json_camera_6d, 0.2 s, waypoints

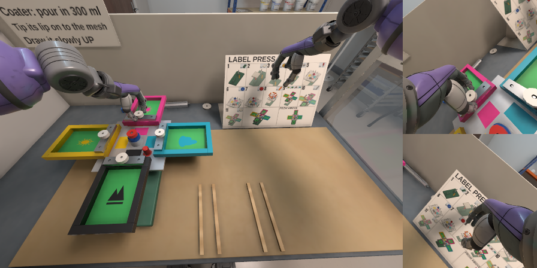R 281 -194 474, 0 65 76, -29 -73 62, 39, tips 15 20 124, 24 73 125, 6 74 125, -10 40 66. L -220 -71 468, 0 66 75, -21 74 -64, 30, tips 14 -25 124, 24 -69 125, 7 -70 125, -10 -41 63. Base. Head -3 50. Camera 465, 0 -65 -76
{"right": {"position": [0.281, -0.194, 0.474], "rotation": [-0.956, 0.224, -0.192, -0.295, -0.729, 0.618], "gripper": 0.039, "thumb": [0.015, 0.020, 0.124], "index": [0.024, 0.073, 0.125], "middle": [0.006, 0.074, 0.125], "ring": [-0.010, 0.040, 0.066]}, "left": {"position": [-0.220, -0.071, 0.468], "rotation": [0.977, 0.163, -0.140, -0.215, 0.737, -0.641], "gripper": 0.030, "thumb": [0.014, -0.025, 0.124], "index": [0.024, -0.069, 0.125], "middle": [0.007, -0.070, 0.125], "ring": [-0.010, -0.041, 0.063]}, "base": [0.000, 0.000, 0.000], "head": [-0.044, 0.868]}

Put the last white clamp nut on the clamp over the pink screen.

{"right": {"position": [0.281, -0.193, 0.474], "rotation": [-0.955, 0.224, -0.192, -0.295, -0.729, 0.618], "gripper": 0.039, "thumb": [0.015, 0.019, 0.124], "index": [0.024, 0.073, 0.125], "middle": [0.006, 0.074, 0.125], "ring": [-0.010, 0.040, 0.066]}, "left": {"position": [-0.220, -0.073, 0.469], "rotation": [0.964, -0.201, 0.174, 0.266, 0.729, -0.630], "gripper": 0.030, "thumb": [0.015, -0.025, 0.124], "index": [0.024, -0.069, 0.125], "middle": [0.007, -0.070, 0.125], "ring": [-0.010, -0.041, 0.064]}, "base": [0.000, 0.000, 0.000], "head": [-0.045, 0.868]}
